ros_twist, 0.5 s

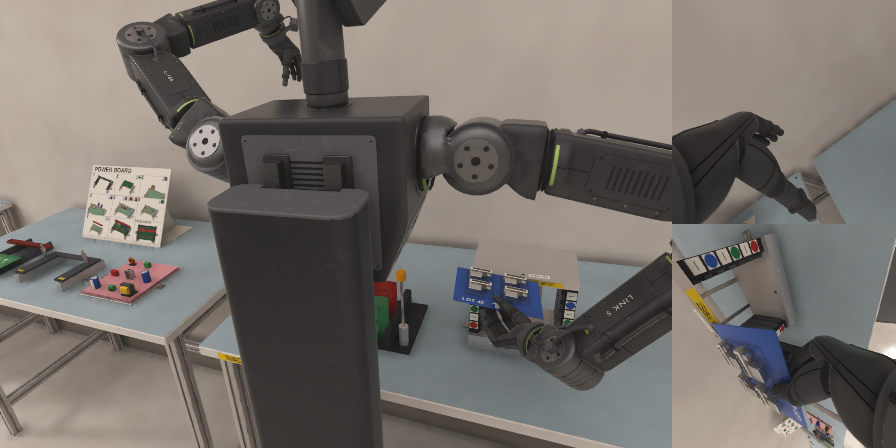R 199 -246 1057, 74 57 34, 31 16 -94, 0, tips 13 34 104, 18 45 105, 3 44 105, -10 41 102, -23 41 92. L 544 299 1438, 0 0 -100, -100 0 0, 81, tips 13 10 103, 18 -89 104, 3 -89 105, -11 -90 102, -24 -88 86. Base. Camera -557 -259 1559, 84 36 -40, 36 -93 -9

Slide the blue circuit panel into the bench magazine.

right_twist: {linear: {x: 0.015, y: -0.057, z: -0.087}, angular: {x: -0.16, y: 0.05, z: -0.21}}
right_gripper: {position: 0.000}
right_thumb: {thumb_x: 0.000, thumb_y: 0.000, thumb_z: 0.000}
right_index: {index_x: 0.000, index_y: 0.000, index_z: 0.000}
right_middle: {middle_x: 0.000, middle_y: 0.000, middle_z: 0.000}
right_ring: {ring_x: 0.000, ring_y: 0.000, ring_z: 0.000}
right_little: {little_x: 0.000, little_y: 0.000, little_z: 0.000}
left_twist: {linear: {x: 0.001, y: -0.001, z: 0.000}, angular: {x: 0.00, y: 0.00, z: 0.00}}
left_gripper: {position: 0.081}
left_thumb: {thumb_x: 0.000, thumb_y: 0.000, thumb_z: 0.000}
left_index: {index_x: 0.000, index_y: 0.000, index_z: 0.000}
left_middle: {middle_x: 0.000, middle_y: 0.000, middle_z: 0.000}
left_ring: {ring_x: 0.000, ring_y: 0.000, ring_z: 0.000}
left_little: {little_x: 0.000, little_y: 0.000, little_z: 0.000}
cmd_vel: {linear: {x: 0.000, y: 0.000}, angular: {z: 0.000}}
